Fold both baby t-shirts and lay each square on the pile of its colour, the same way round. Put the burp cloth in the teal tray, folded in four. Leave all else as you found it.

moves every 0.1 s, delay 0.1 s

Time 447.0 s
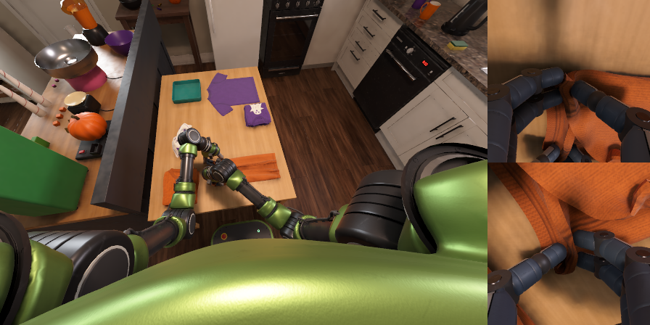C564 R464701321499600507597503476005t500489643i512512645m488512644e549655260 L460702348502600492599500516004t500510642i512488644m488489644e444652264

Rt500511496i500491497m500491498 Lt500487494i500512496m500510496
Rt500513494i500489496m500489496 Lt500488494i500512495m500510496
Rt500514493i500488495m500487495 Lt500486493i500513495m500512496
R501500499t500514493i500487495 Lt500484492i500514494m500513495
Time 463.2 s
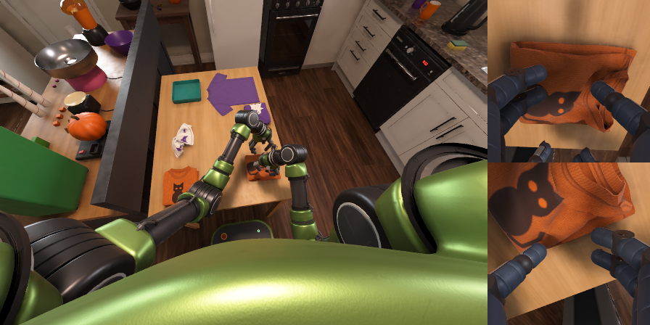C564 R525684329499600506597503477042t500470645i512529647m488529647e556654240 L520684358502600492599499513042t500530646i512471647m488471647e465642283

R473509497500499500500 L474509494
R485505498 L485505496500502500500
hold
hold
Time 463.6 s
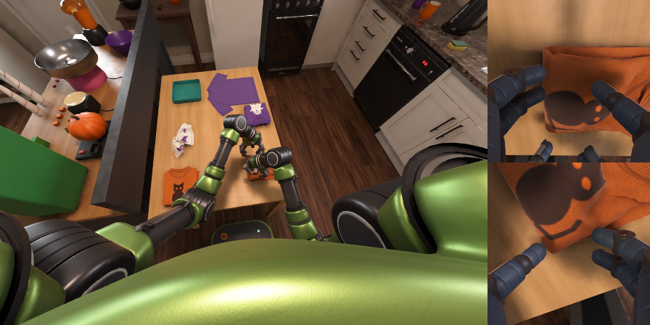C564 R514687328499600506598502478043t500469645i512530647m488530647e559654242 L509687356502600493600499509043t500531646i512470647m488470647e460645279

hold
hold
R499504500 L499505499
R498510500501499500500 L498511499
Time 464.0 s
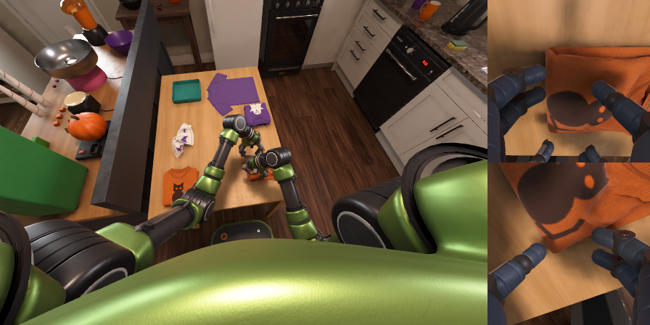C564 R514688328499600506598502478043t500469645i512530647m488530647e559654242 L509687356501600493600499509043t500531646i512470647m488470647e460645279

R497518500 L497518499500499500500
R496523500501498500500 L497522499
R496525500501498500500 L497524498
R496524500501498500500 L497523498501499500500
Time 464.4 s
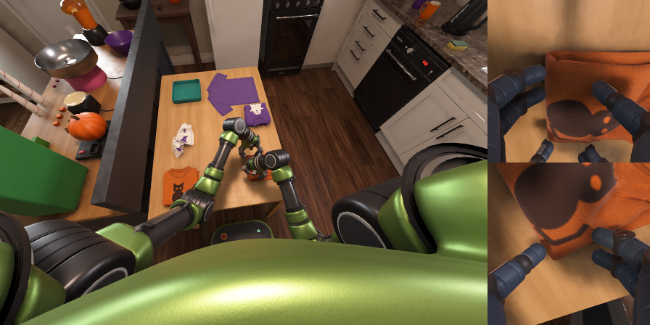C564 R513694329499600507598503480043t500469645i512530647m488530647e559654241 L508694356501600493600499510043t500531646i512470647m488470647e459646278

R497518500 L498518498
R498512500501499500500 L498513499
R499507499 L499508499
R499505499 L499505499
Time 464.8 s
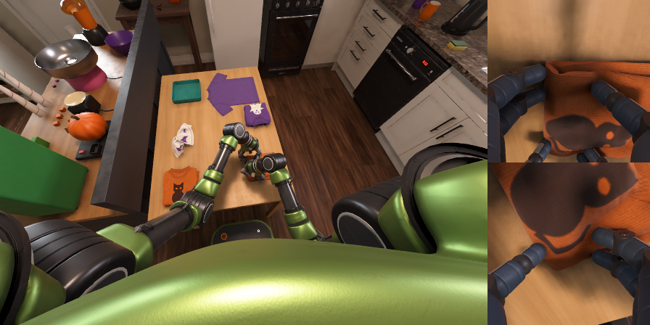C564 R512700329499600508598503481043t500469645i512530647m488530647e559654240 L508700356501600493599499510043t500531646i512470647m488470647e459646277

hold
hold
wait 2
Rm500501500
Rt500499500
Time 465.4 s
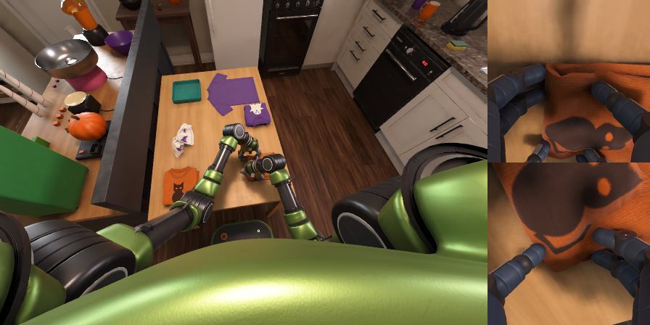C564 R512700330499600509598502481044t500469645i512530646m488530646e559654241 L508701356502600494599499510043t500531645i512470647m488470647e459646277

Rt500502500m500499500 Lt500498500i500502500m500502500
Rt500508498i500495499m500494499 Lt500494499i500505499m500505499
Rt500513497i500491499m500490498 Lt500490498i500508498m500508498
Rt500514496i500489498m500489497 Lt500490498i500508498m500507498
Rt500513496i500488498m500489497 Lt500489497i500509498m500508498
Rt500507498i500492499m500493499 Lt500493498i500506499m500506499
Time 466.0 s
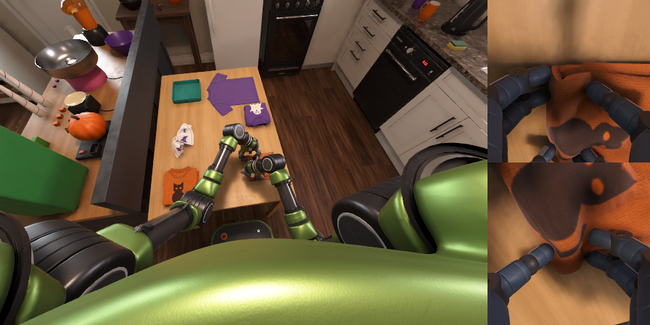C564 R512701329499600509598502481023t500481642i512523645m488521644e559654241 L508701356502600494599499510028t500523644i512478645m488477645e459646277

Rt500503500i500495500 Lt500493499i500505500m500506500
Rt500499502i500498501m500499501 Lt500497500m500503500
Lt500495500i500504500m500504500
Rm500500501 Lt500497500i500503500
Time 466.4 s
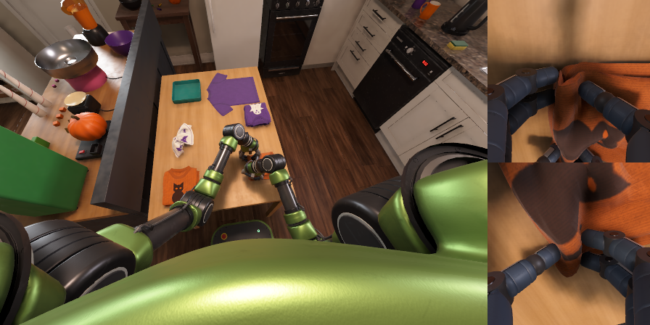C564 R512701329499600509598503481018t500484643i512520645m488517644e559654241 L508701356502600493599499510018t500518643i512483645m488482645e459646277

Rt500504499i500495500m500497500 Lt500494499i500504499m500505499
Rt500506498i500494499m500496499
Rt500510497i500490498m500492498 Lt500492498i500506499m500506499
Rt500512496i500489497m500491497 Li500506499m500506499
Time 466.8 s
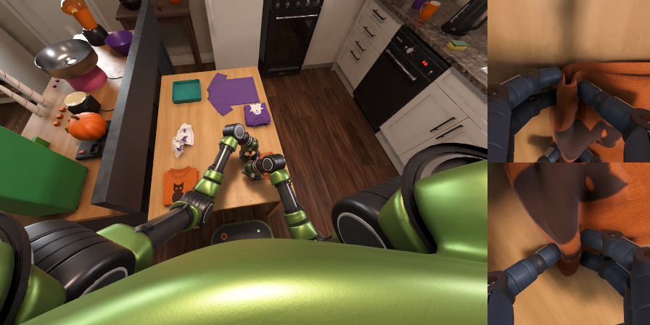C564 R512701329499600509598503481012t500487642i512518645m488515645e559654241 L508701356502600493599499510011t500514643i512486645m488486644e459646277

Rt500516493i500484495m500486495 Lt500488495i500510497m500510497
Lt500487495i500510496m500510497
Rt500516492i500485494m500485494 Lt500483493i500513495m500513495
Ri500486495m500486495
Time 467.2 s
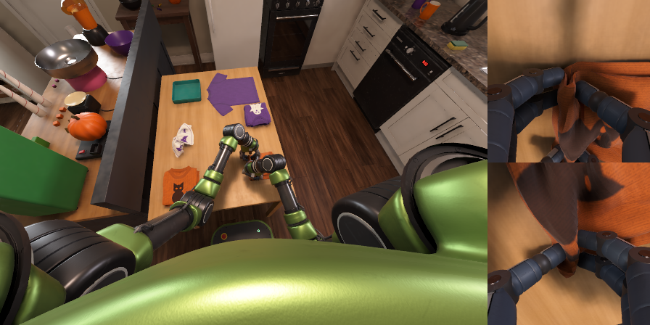C564 R512701329499600509598503481005t500490642i512513644m488512644e559654241 L508701356501600493599499510005t500511642i512488645m488488644e459646277

Rt500519490i500483493m500483493 Lt500480490i500517493m500517493
Rt500520489i500482492m500482492 Lt500479489i500519492m500518493
Lt500479488m500518492
Lt500478488i500519491m500518492
Ri500482493
Lm500519492
hold
Rt500521489m500482492
Ri500482492
hold
hold
Rm500481492
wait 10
R501492499 L500492500
R503482499 L501482500
R504469499 L503468501
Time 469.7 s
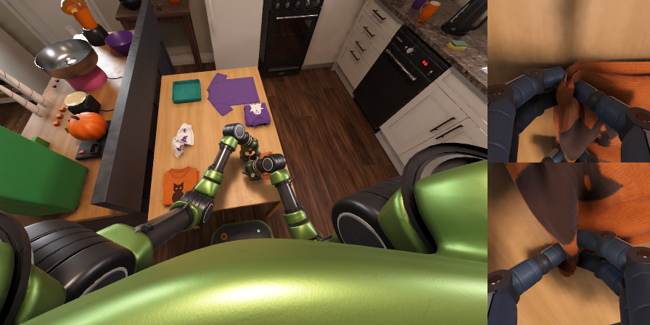C564 R512698329499600508598503481005t500490642i512513645m488512645e559654241 L508699356501600493599499510004t500510642i512489645m488489645e459646277

R505460499 L505459501i500519491m500519491
R506454499 L505453500
R507452500i500482492 L506452500
R508452500500500501500 L506451500499499500500
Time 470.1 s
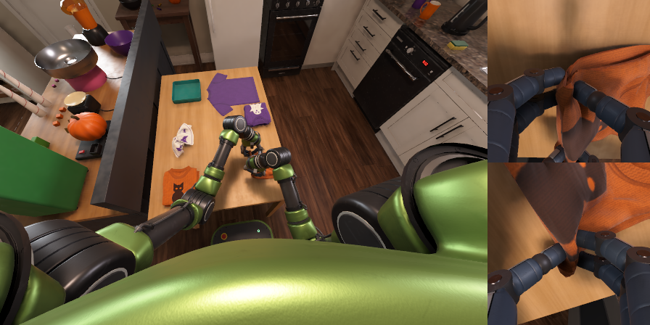C564 R514684329499600509598503481005t500490642i512513645m488512645e558654243 L509684356501600494599499510004t500510642i512489645m488489645e460645279

R508453500 L506452500
R507452500501500501500 L504452500
R505453500501500501500 L502452500500498500500
R500454499502498502500 L495454499501495500500
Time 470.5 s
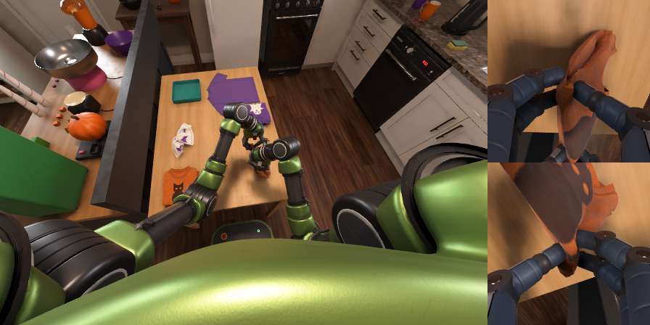C564 R517667330497599510598505481005t500490642i512512644m488512645e556655249 L511667357501600493599499512004t500510642i512489645m488489645e463642283

R493457499502496502500 L486457498501492500500
R487462499503494502500 L475462496501488500500
R482467500504492502500 L467467495501486499500
R478472500504490503500i500482492 L461473494501484499500
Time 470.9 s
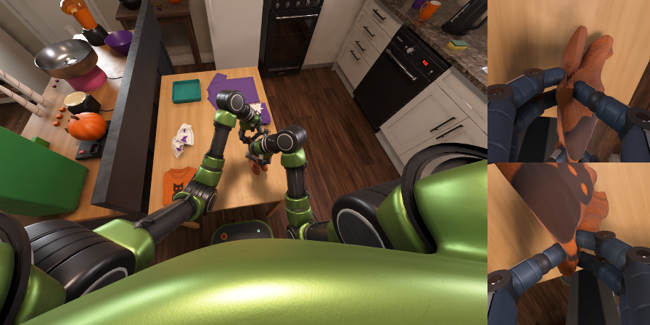C564 R514655330494599512599507486005t500490642i512512644m488512645e554655255 L506655356502600494598499522004t500510642i512489645m488489645e462641285

R476477500504489503500 L457477494501483499500
R473482500503488503500 L455482493501482500500
R471487501503487502500 L454487493501482500500
R469491502503486502500 L453491493501482500500
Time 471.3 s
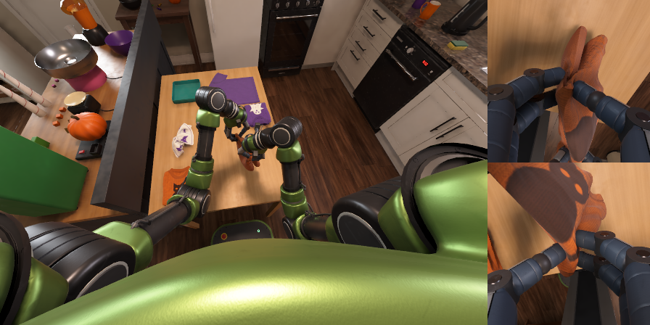C564 R505647330489598516599511502005t500490642i512512644m488512645e550655265 L490647354504600497590497544004t500510642i512489645m488489645e455644282

R468493504503486502500 L453493493501482500500
R467493505503485502500 L453494493500483499500
R466494505503485502500 L453494493500484499500
R465495506503484502500 L452495493500484500500i500519491
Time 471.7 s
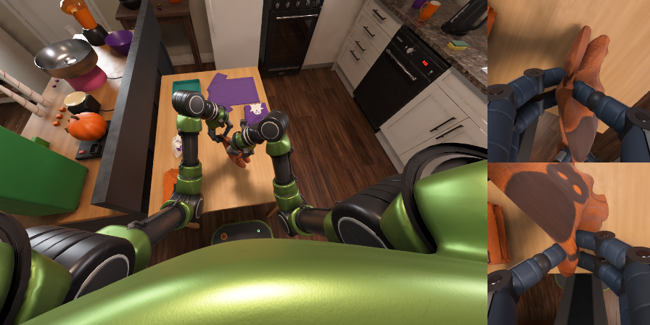C564 R495645332485597517598512518004t500490642i512512644m488511645e547654270 L475645352506600498580496559004t500510642i512489645m488489645e451646278

R464496506504484501500 L452496493500484500500
R464497506504484501500i500482492 L452497492500484500500
R463497506504484501500 L453497492500484500500
R463498506503484501500m500481491 L453498492500484500500
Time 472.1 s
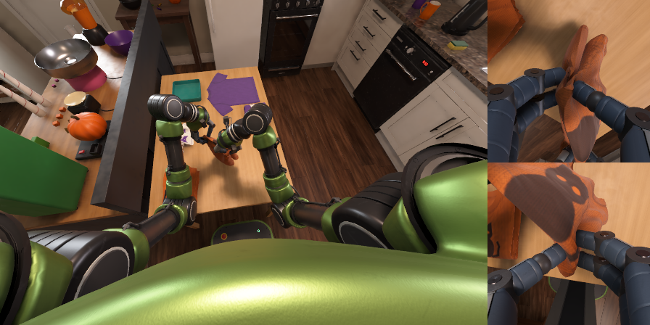C564 R482643334480597517592512536004t500490642i512512644m488511645e542652277 L459643350507600500567495574003t500510642i512489645m488489645e445648275

R462498506503484501500t500522488 L453499492500483500500
R461499507504484501500 L453499492500483500500
R460499507504484501500 L453499492500482500500
R460499507504484501500 L453499491501482499500
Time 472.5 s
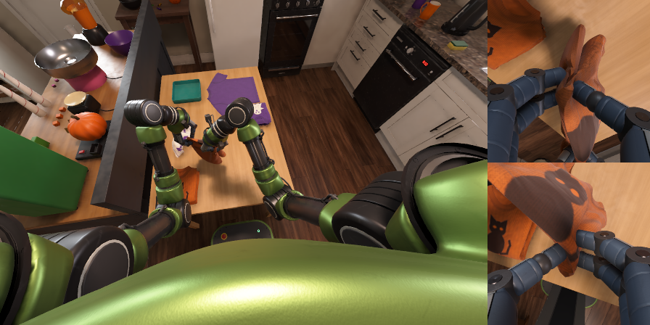C564 R468643337476596517583511554004t500491642i512512645m488511645e535649283 L442643347507600501551495586003t500510642i512489645m488489645e440649271

R459499507504483501500 L454500490501482499500
R458500507505483501500 L454499489501482499500
R457500507505484501500 L454499489501482500500
R456499506505485500500 L454499489501482500500
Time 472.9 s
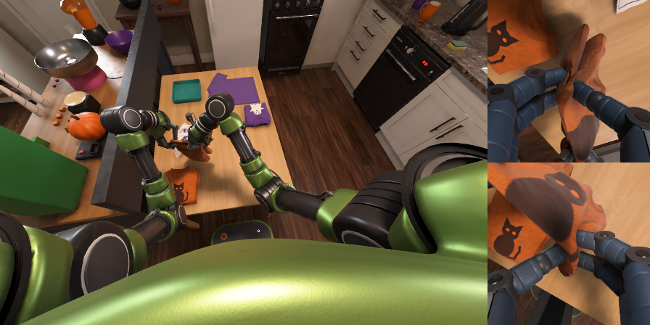C564 R451643340472595516569508572004t500491642i512512645m488511645e524643291 L424643343509600504528493596003t500509642i512490645m488489645e435650267

R456499506504485500500 L454500489501484500500
R458500504504487499500 L457501489501486500500
R461502503504489499500 L460502490501488500500
R469503502503492499500 L469502492501491500500
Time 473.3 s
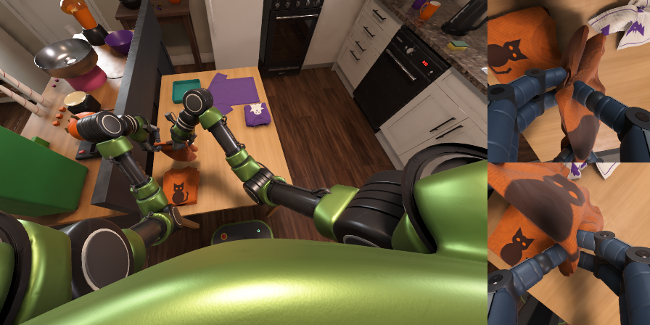C564 R438643341471594516558504581004t500491642i512512645m488511645e517638294 L410644340508599507512492599003t500509642i512490645m488489645e432650265

R477503501502494500500 L477502493500493500500
R488501501 L488501496
R496500500501498500500
L500499499
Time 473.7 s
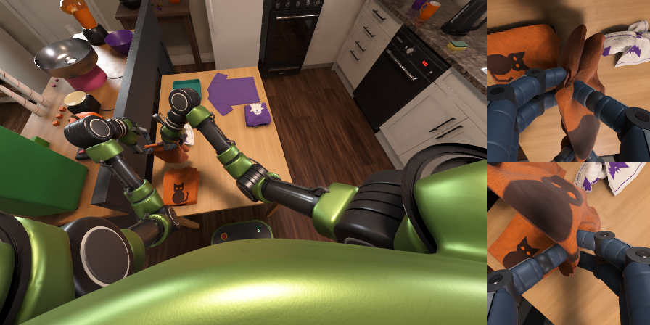C564 R430644342470594516552502585004t500491642i512512645m488511645e511634296 L402645338508599508505492600003t500509642i512490645m488489645e430650264

hold
hold
hold
hold
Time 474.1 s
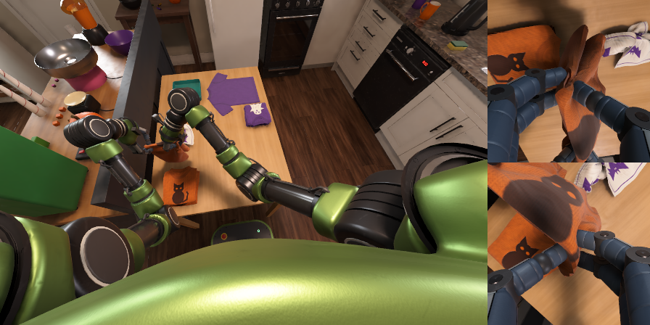C564 R429644342471594516552502586004t500491642i512512645m488511645e511634296 L402644338508599508505492600003t500509642i512490645m488489645e430650264

R502499500 L502499499
R503499500
hold
R503499499 L502499498
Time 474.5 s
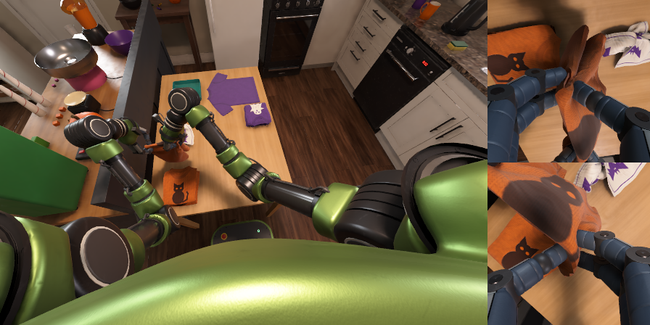C564 R430644342471594516552502586004t500491642i512512645m488511645e511634297 L402645338508599508505492600003t500509642i512490645m488489645e430650264

hold
hold
hold
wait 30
R501504497500499500500 L500504498
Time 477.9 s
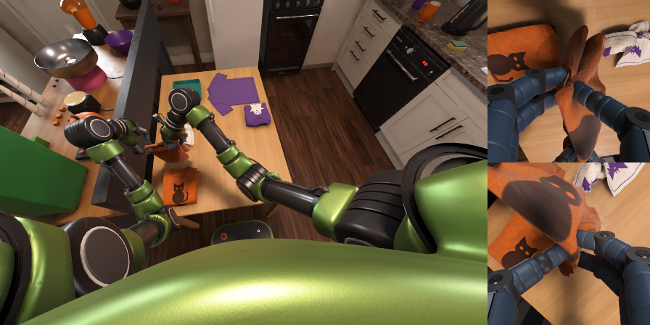C564 R430644342471594516552502586004t500491642i512512645m488511645e511634296 L402645338508599508505492600003t500509642i512490645m488489645e430651264

R501510495500498499500 L500510495501499500500
R501518491500497498500 L501518491500498500500
R502522487500496498500 L502522486
R503522481499496498500 L503522481500498500500
